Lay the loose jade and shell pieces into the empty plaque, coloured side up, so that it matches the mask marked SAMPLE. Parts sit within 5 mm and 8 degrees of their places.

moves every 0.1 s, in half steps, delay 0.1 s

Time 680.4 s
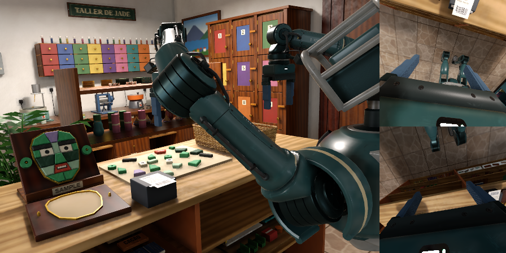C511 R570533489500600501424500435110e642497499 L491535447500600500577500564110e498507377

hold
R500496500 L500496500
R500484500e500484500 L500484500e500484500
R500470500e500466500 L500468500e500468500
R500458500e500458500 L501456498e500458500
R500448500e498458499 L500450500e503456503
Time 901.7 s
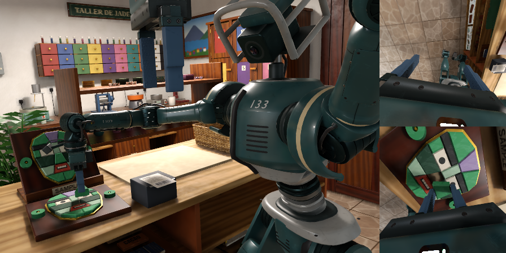C511 R407591480500600500460500591038e461543534 L489507356500600500464500593110e558479341

R489518482499468502500
R495510493500482500500
R498502499500494500500
R500500500
hold
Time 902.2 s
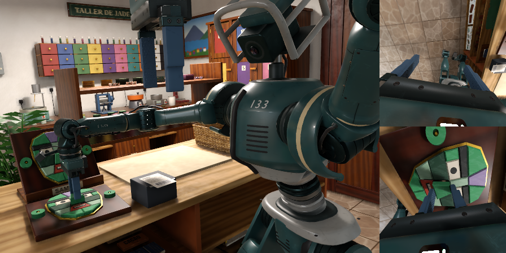C511 R405594476500600500443500582038e459545529 L489507356500600500464500593110e558479340

hold
R500504500
R500510500
R500512500
R500512500
R500512500
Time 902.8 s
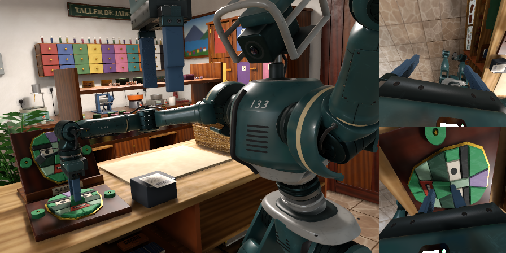C511 R405596476500600500443500582038e459545529 L489507356500600500464500593110e558479340

R500512500
R500508500
R500506500
hold
hold
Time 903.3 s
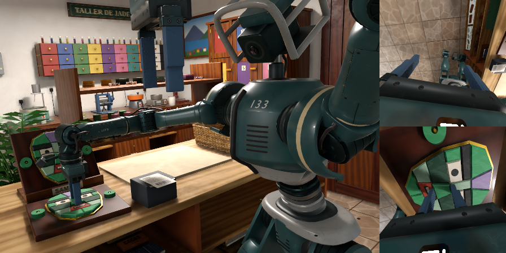C511 R405599476500600500443500582038e459547529 L489507356500600500464500593110e558479340

R500502500500500500510
R500502500500500500506
hold
hold
R502498501
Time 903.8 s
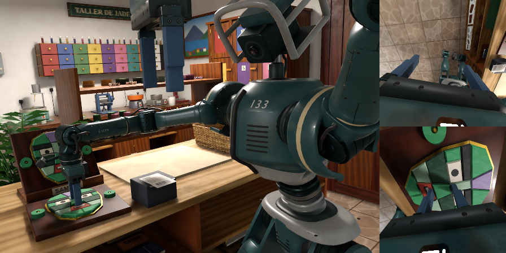C511 R405599476500600500443500582044e459547529 L489507356500600500464500593110e558479340

R502488501
R500474500
R498456499
R500438500500500500540
R507426498500498500540
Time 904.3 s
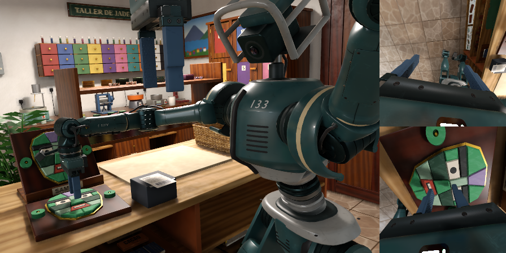C511 R405593476500600500443500582044e459544529 L489507356500600500464500593110e558479340

R515420495501494498540
R523424491501490498540
R530434489500486500540
R533452492500486500537
R531468492500488500500e502482507
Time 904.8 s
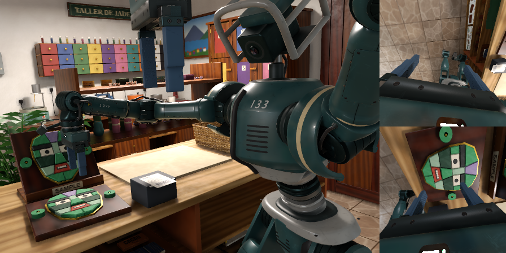C511 R411572475499600500436500577086e459537530 L489507356500600500464500593110e558479340

R522482493500490500500e502478510
R514492496e502484507
Re502496501
hold
hold
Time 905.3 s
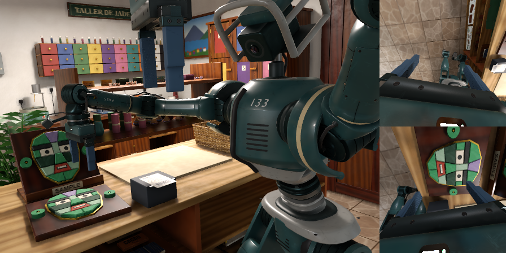C511 R415568474499600500432499573110e460533532 L489507356500600500464500593110e558478340

hold
hold
hold
hold
hold
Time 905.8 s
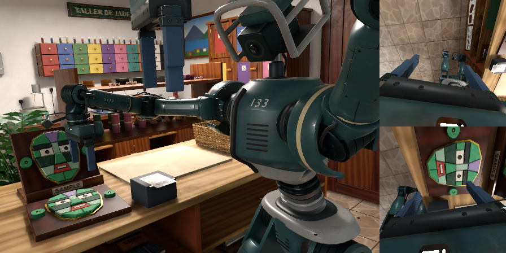C511 R415568474499600500432500573110e460533532 L489507356500600500464500593110e558478340

hold
hold
hold
hold
hold
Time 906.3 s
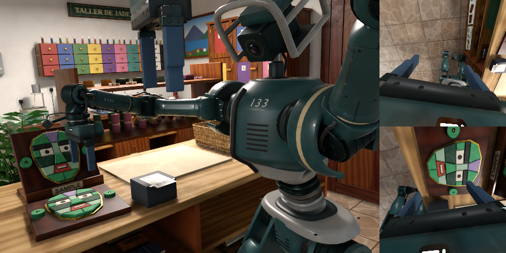C511 R415568474499600500432500573110e460533532 L489507356500600500464500593110e558478340

done
